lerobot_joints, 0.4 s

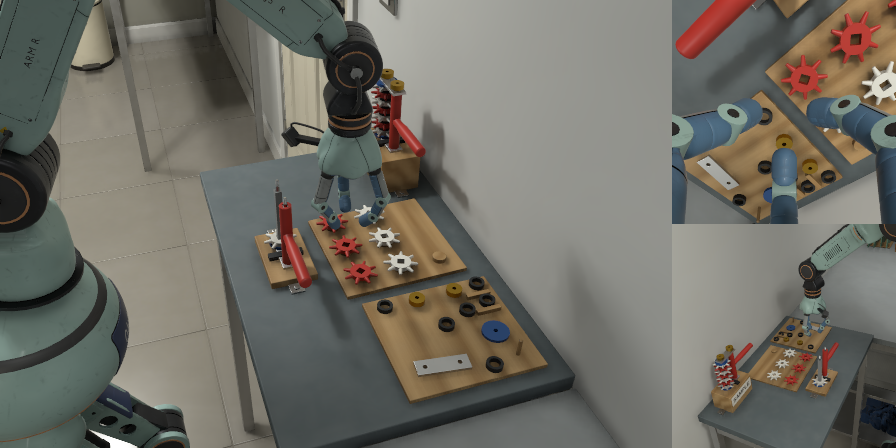R joints 8 14 110 2 48 -31, 426 -59 155, 0 1 -100, 93 37 0, 34, tips 0 -25 147, 22 13 147, -22 13 146. Torso joints 274. Base. Camera 172 -846 771, 23 76 -61, 96 -29 0
{"j1.pos": 8.1, "j2.pos": 14.3, "j3.pos": 110.1, "j4.pos": 2.3, "j5.pos": 48.0, "j6.pos": -31.3, "grip.pos": 24, "thumb_x.pos": 0.0, "thumb_y.pos": -24.6, "thumb_z.pos": 146.9, "index_x.pos": 21.7, "index_y.pos": 12.7, "index_z.pos": 147.0, "middle_x.pos": -21.6, "middle_y.pos": 12.7, "middle_z.pos": 146.1, "t1.pos": 273.6, "forward.pos": 0.0, "left.pos": 0.0, "turn_left.pos": 0.0}

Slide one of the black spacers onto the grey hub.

{"j1.pos": 14.2, "j2.pos": 25.1, "j3.pos": 103.2, "j4.pos": 3.2, "j5.pos": 44.0, "j6.pos": -36.9, "grip.pos": 24, "thumb_x.pos": 0.0, "thumb_y.pos": -24.7, "thumb_z.pos": 147.2, "index_x.pos": 21.5, "index_y.pos": 12.7, "index_z.pos": 147.1, "middle_x.pos": -21.9, "middle_y.pos": 12.2, "middle_z.pos": 146.0, "t1.pos": 273.6, "forward.pos": -0.1, "left.pos": 0.1, "turn_left.pos": 0.0}
